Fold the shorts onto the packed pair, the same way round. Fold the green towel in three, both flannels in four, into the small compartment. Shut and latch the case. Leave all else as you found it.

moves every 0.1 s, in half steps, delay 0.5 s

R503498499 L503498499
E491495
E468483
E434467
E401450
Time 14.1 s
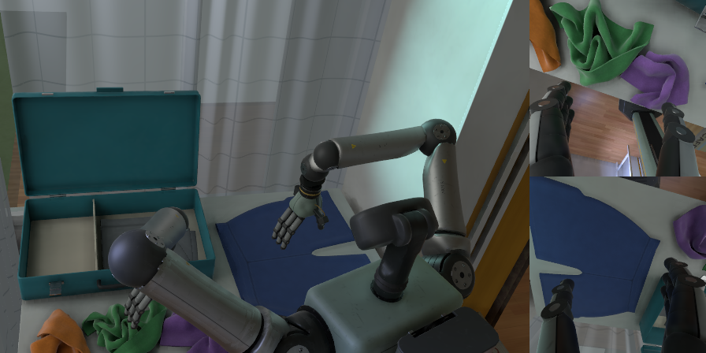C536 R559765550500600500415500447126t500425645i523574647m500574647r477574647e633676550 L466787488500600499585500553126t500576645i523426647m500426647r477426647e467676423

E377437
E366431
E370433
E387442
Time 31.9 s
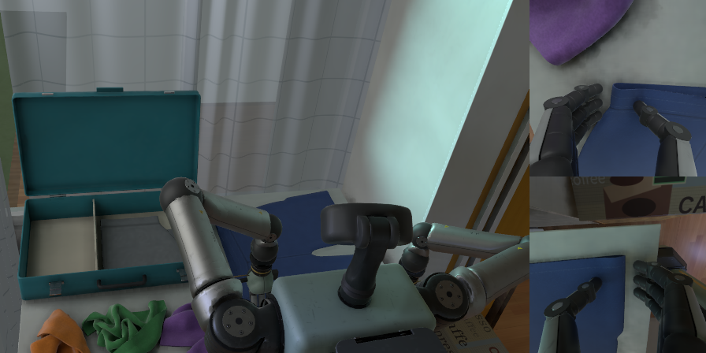C536 R640823533500600500528500404045t500468645i523531646m500531646r477531646e701724504 L532823529500600500472500596045t500532645i523470647m500470647r477470647e476709505

hold
Lt500501501
Rt500499501
R498504498 L498502498
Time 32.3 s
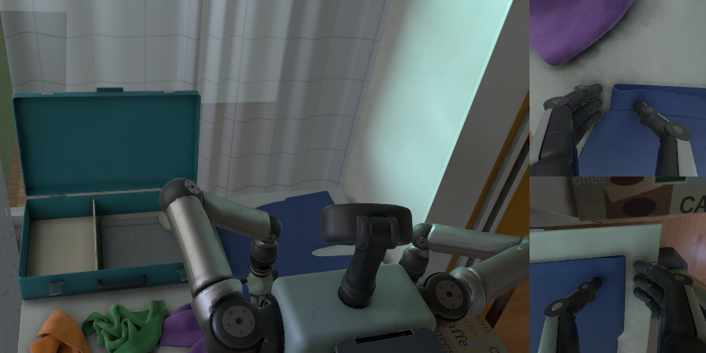C536 R640823533500600500528500404045t500468645i523531646m500531646r477531646e701725504 L532824529500600500472500596045t500532645i523470647m500470647r477470647e476709505

L498504498
R500502498t500501500i500499500m500499500r500499500 Lt500499501i500502500m500502500r500502500
Rt500502500 L498504500t500497499
R498502500t500508499i500496500m500496500r500496500 Lt500499500
R498502500t500503500i500498500m500498500r500498500 L498504500t500498500
R498502500t500503500i500498500m500498500r500498500 L498502500t500490498i500505499m500505499r500505499
R500502500t500512497i500494499m500494499r500494499 L498504502t500480494i500511497m500511497r500511497
R500502500t500502500i500497500m500497500r500497500 L498504502t500472489i500516495m500516495r500516495
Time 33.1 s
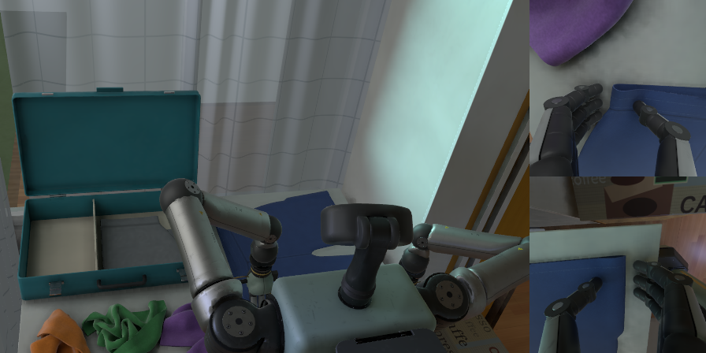C536 R640823533499600501528501404044t500468645i523530646m500530646r477530646e701725504 L532824529500600501472499596043t500531645i523470647m500470647r477470647e476709505

R498502500t500503501i500496500m500496500r500496500 L498502500t500475490i500514496m500514496r500515496
R498502500t500505500i500497500m500497500r500497500 L498500500t500482493i500511497m500512497r500512497
R498502500t500516495i500491498m500491498r500491498 L498502502t500493499i500507500m500507500r500507500
R500502500t500525489i500485496m500485496r500485496 L498504502t500500503i500503501m500504501r500503501
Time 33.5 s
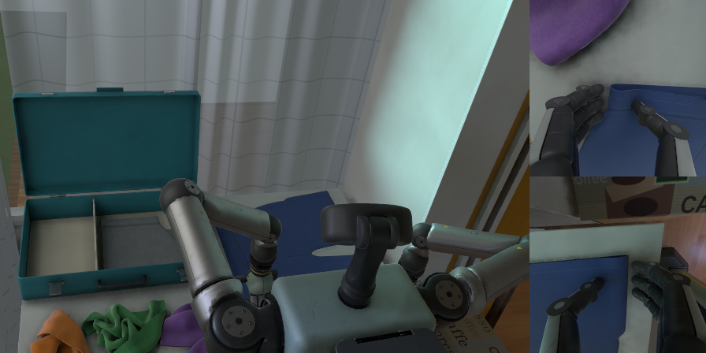C536 R639823534499600501528501404038t500472644i523528646m500528646r477528646e701724504 L532824530500600501472499596036t500527644i523473646m500473646r477473646e476709505

R500502500t500524490i500486496m500486496r500486496 L498504502t500503504i500500502r500500502
R498500502i500489497m500489497r500489497 L498504502t500504504i500499502m500503501
R498500504t500509497i500493498m500492498r500493498 L496504504t500505504i500499502
R498502504t500506499i500496500m500492499r500496500 Lr500500501
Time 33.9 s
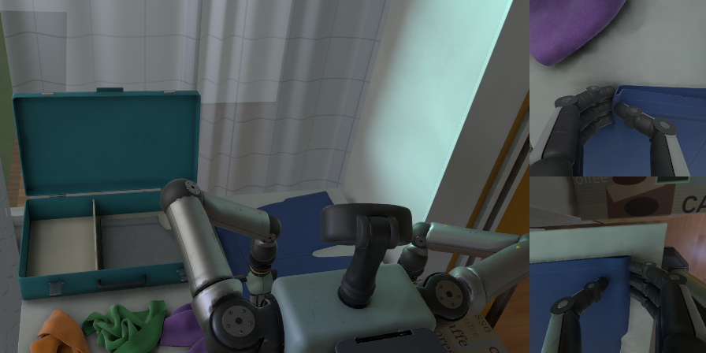C536 R639823535499600501528501404027t500479643i523523646m500523646r477523646e700724505 L532825531500600500472500596000t500503636i523489642m500486643r477489642e476710506

Rt500505499 L496506504
R498502502t500507498i500496500m500489498r500496500 L496506504t500501501i500502500m500503500r500502500
R498504504t500510495i500494498m500487496r500494498 L496504504t500492497i500507498m500508498r500507498
R497504506t500511494i500493498m500486496r500493498 L496504504t500484492i500512496m500513496r500512496
